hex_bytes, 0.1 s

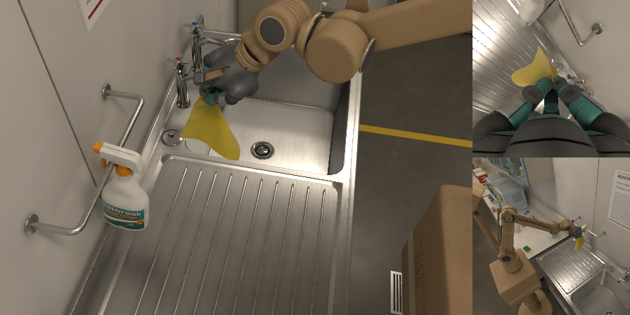R -46 606 645, -55 82 15, -11 -25 96, 1, tips 0 -10 119, 10 6 120, -10 6 120. Camera 1959, 0 78 63, 100 0 0

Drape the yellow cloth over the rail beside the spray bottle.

8F38387CC7E98627BBF00800800800800800800800800800
